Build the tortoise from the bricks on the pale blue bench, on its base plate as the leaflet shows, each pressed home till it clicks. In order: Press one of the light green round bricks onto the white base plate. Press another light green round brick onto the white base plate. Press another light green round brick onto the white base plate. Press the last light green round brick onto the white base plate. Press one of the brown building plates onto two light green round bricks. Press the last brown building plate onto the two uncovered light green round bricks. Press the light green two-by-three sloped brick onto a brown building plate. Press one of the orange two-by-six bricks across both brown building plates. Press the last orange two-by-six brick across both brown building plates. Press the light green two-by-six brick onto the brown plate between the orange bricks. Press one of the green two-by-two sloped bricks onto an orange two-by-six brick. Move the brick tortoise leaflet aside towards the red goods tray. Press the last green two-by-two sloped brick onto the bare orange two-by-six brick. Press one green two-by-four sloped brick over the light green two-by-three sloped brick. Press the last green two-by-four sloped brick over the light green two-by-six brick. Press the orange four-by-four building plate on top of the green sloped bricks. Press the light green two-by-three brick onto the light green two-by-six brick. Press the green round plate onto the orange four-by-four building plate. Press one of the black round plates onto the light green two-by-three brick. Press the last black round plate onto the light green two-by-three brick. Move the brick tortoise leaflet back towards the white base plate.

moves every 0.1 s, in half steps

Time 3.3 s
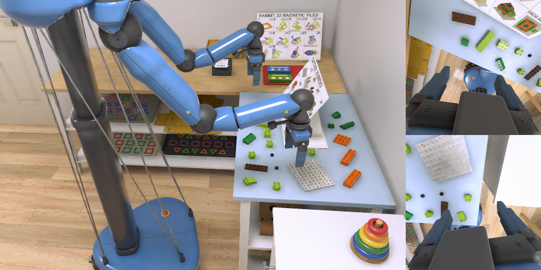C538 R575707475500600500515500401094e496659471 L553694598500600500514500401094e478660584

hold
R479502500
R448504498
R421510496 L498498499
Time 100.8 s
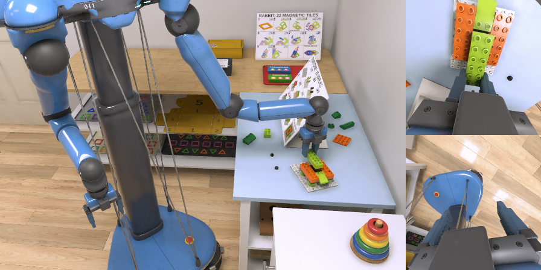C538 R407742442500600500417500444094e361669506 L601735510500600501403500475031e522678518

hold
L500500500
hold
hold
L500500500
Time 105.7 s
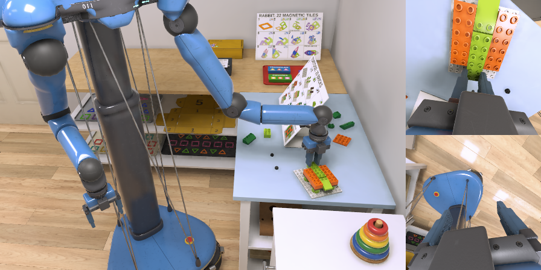C538 R407742442500600500417500444094e361669506 L603740501500600500403500476024e525675514

L499520499
hold
L499522499
L499526499500500503500
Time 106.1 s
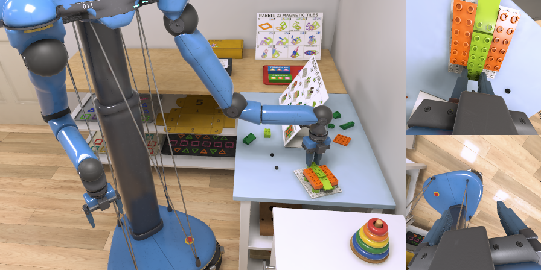C538 R407742442500600500417500444094e361669506 L603740501500600500403500476024e525676514

L500526497499500507500
L500526497499500510500
L500526497505500507500
L497526497510500501500
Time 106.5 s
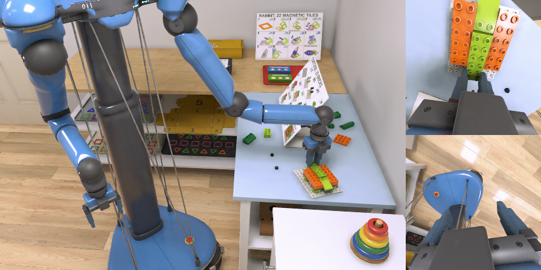C538 R406742442501600500417500444094e361669506 L603740501498600501403498476024e527675514

L497526497507500495500
L499526499498500493500
L499526499490500496500
L499526499490500502500
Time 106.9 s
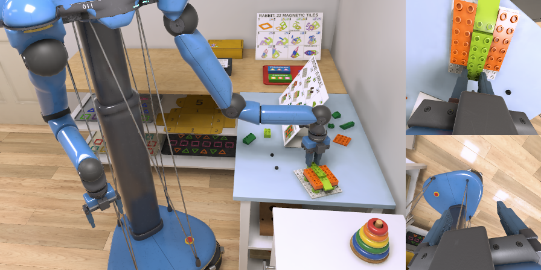C538 R407742442500600500417500444094e362669506 L603741501501600497403501476024e524676515

L500524497499500504500
L498522496507500507500
L498522496509500505500
hold
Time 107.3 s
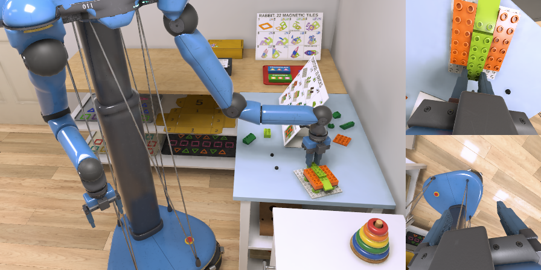C538 R407742442500600500417500444094e361669506 L603741501500600500403500476024e525676515

hold
hold
L499528499502500504500
L497530497
L497530497500500508500
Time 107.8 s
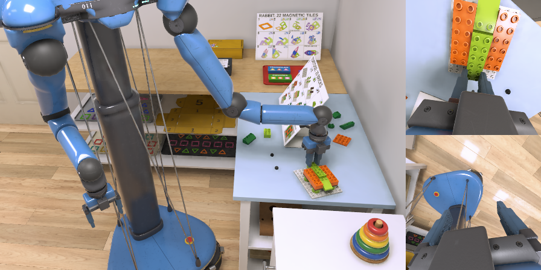C538 R406742442501600500417500444094e361669506 L603741501500600500403500476024e525675515

L497530497500500511500
L497530497506500508500
L497532497511500502500
L497532497506500497500
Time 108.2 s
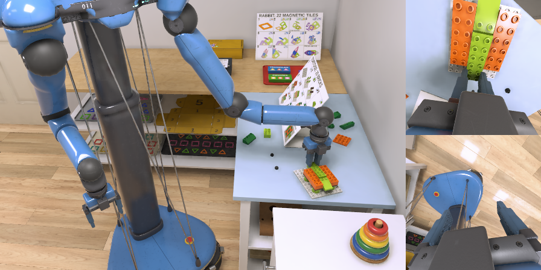C538 R406742442501600500417500444094e361669506 L603740501499600503403500476024e527675514

L499532499497500494500
L499532499491500497500
L499530499492498503500
L497530497500498506500
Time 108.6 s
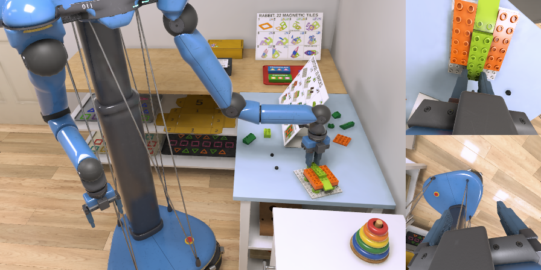C538 R406742442501600500417500444094e361669506 L603741501501600496403500476024e525676515

L497528497507500507500
L497528497509500505500
hold
hold
